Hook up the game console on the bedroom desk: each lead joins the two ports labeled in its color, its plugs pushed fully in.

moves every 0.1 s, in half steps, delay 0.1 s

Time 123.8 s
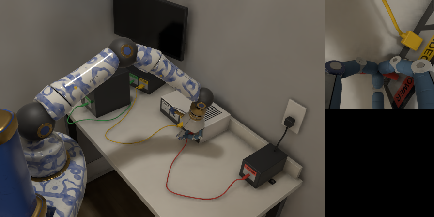C538 R538741521488596526577493563004t500488633i509501632m491501632e476638501

R514498511i492506497
Rt500504499
Rt500505499i492507498m508505496
Rt500506499i492508498m508506496
R511498509t500503498i495510498m505508496
R503498503t500496498i501514498m499512496
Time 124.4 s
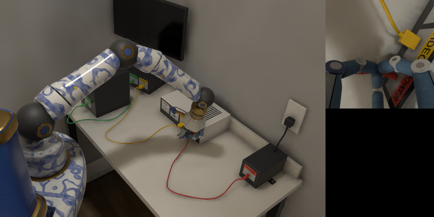C538 R538741521488596526577493563004t500488634i509500632m492500632e477639501

R494498497t500489499i507518498m493516496
R494498497t500480500i513522498m487520497
Rt500480503i519523502m482522502
R503494500t500484507i520515511m481511510
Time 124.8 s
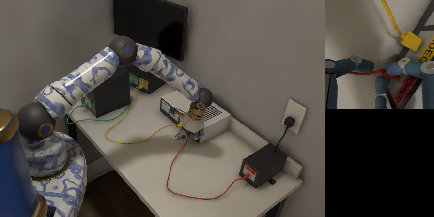C538 R537741521489596526577492563027t500478633i515515630m486514628e476637501

R507486501t500484513i523516516m476512517
R507478499t500483511i523513513m478511514
R504470493t500484506i530517506m472515508
R500464489t500485502i532518499m471514501
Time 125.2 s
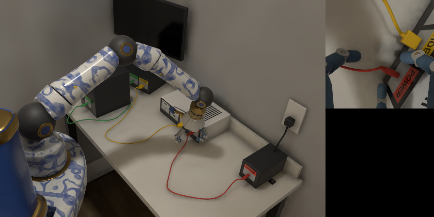C538 R537739520489596526577492563078t500455645i539526645m459528644e475636501

R496460487499500501500t500483500i531519494m479508499e487478498
R489452491497488500500t500480499i526516490m491501499e482474501
R480444500494476500500t500481500i521514489m496500500e476470504
R470436510493462499500t500486500i504502499m497501501e469466505
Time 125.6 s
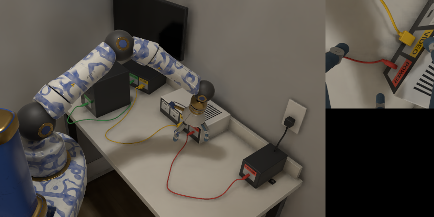C538 R536730518488596525575492566139t500434647i575545643m432540646e473630500

R464434521490452499500t500493501i492494506
R462446535489444497500t500496500i488491508
R459460549487440496500
R459472561487436496500i495497502
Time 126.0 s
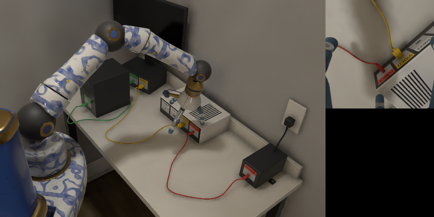C538 R529718522484598514548496588142t500419647i576544644m429541646e466624502

R460480562486438497500i498499501
R466486556489446497500
R470488549492454497500e474512528
R476490538493462499500
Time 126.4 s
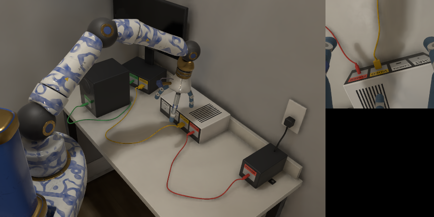C538 R521713534484599497505504600142t500418647i572541646m429541647e459625508

R481492527493472499500
R491496514497486500500
R497498506500496500500
hold
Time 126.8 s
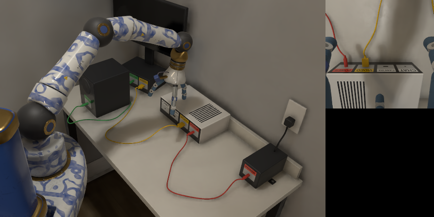C538 R517711540487599489484509598142t500418647i571541646m429541647e456626512

hold
B500499500
B503491500
B507478500
B511463500
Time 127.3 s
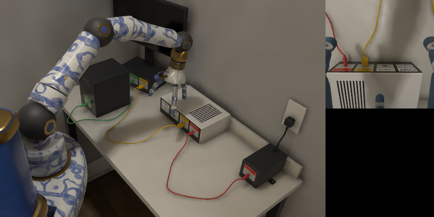C538 R518711540487599489484509598142t500418647i571541646m429541647e457626512

B514453500
B516449500
B515453499
B512462499
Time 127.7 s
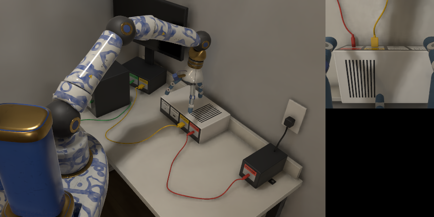C538 R537711544487599489484509598142t500418647i571541646m429541647e476626516

B507476500
hold
hold
hold
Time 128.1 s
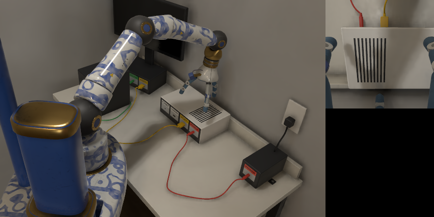C538 R549711547487599489484509598142t500418647i571541646m429541647e488626518

hold
hold
hold
hold
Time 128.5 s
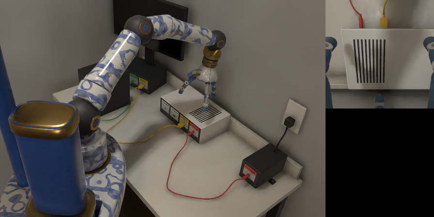C538 R548711547487599489485509598142t500418647i571541646m429541647e487626518

R501506513
R500512528
R500520537
R500522542
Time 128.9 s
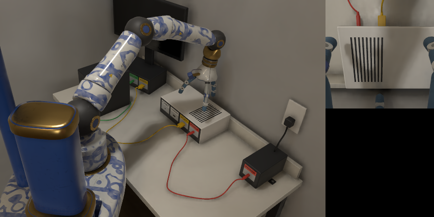C538 R549712549487599489484509598142t500418647i571541646m429541647e488629519

R501526544
R501532544
R501538533
R501538521
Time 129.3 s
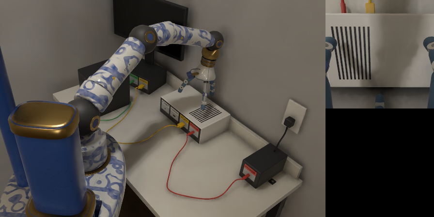C538 R549718559487598489484509598142t500418647i571541646m429541647e491637522

R501532510
R500528503
R500520500
R500514500
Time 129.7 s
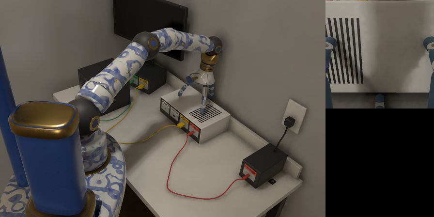C538 R549725562487599489484509598142t500418647i571541646m429541647e493643523

hold
hold
hold
hold
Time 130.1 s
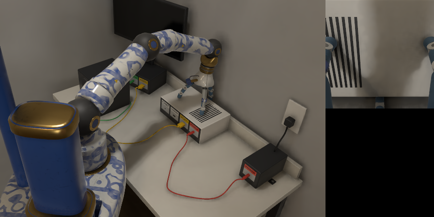C538 R549727562487599489484509598142t500418647i571541646m429541647e493644523

R496500496
R489500491
R483500486
R477500483
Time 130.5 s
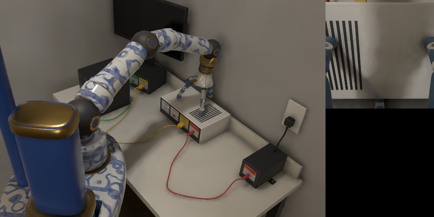C538 R547727560487599490485508598142t500418647i571541646m427542646e492642523

R470498476
R463498471m509495504e465464504
R458498466m515491508e462460501
R454496461m519489510e462456498
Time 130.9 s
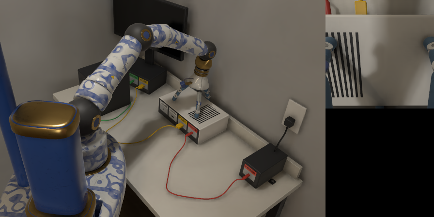C538 R542728556487599490484508598142t500418647i571541646m416549639e486636524

R451496459m522487512
R449496460m525485512
R451498461m526484512
R452498460499500501500m527484511
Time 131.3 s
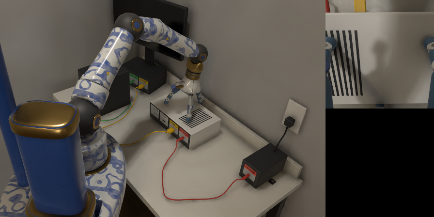C538 R533727549487599490485508598142t500418647i571541646m420546642e479627523

R451498459m526484510
R451500459m527484510
R452500460m527483509
R456500464m526483509
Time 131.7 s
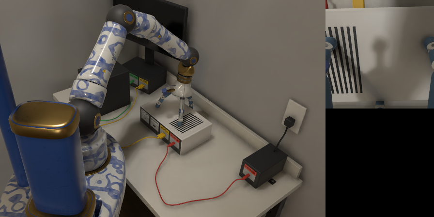C538 R524727541487599490484508598142t500418647i571541646m426544645e473619520

R461500469m526483508
R466500474m524485507
R473500479e483492497
R479500481
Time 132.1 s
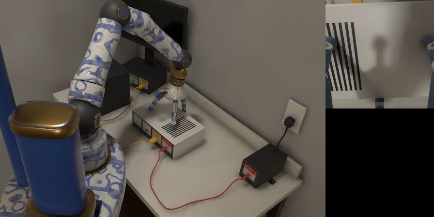C538 R518727536488599490485508598142t500418647i571541646m430540647e468614517

R485502487
hold
Rm520488506
Rm514492504
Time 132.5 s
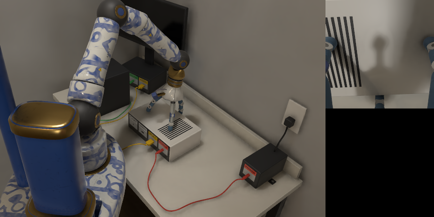C538 R516727535487599490485508598141t500418647i571541646m438535650e467613517

Rm510494502
Rm507496502
Rm505497501
R501498501m502499501
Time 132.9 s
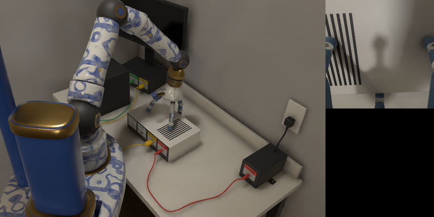C538 R516727535487599490485508598140t500418647i571541646m440535651e466613517

R510494510m501500500
R515480518500496500500m498501499
R513458524501492496500m492505497
R505446537504482490500m490506496
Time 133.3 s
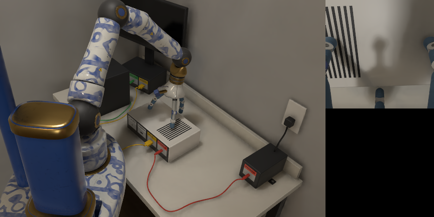C538 R518724537488599489483508598140t500418647i571541646m440535651e467613517

R495450561507468482500m491505497
R491466579510458476500
R488486590510454473500
R488502596512452472500m499501499e456512518
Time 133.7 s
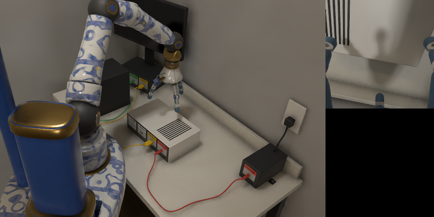C538 R518715551504600494460507591142t500418647i571541646m430541647e460609515

R489508600513450470500
R488512602512448469500
R488516605513450470500
R486522606513452470500
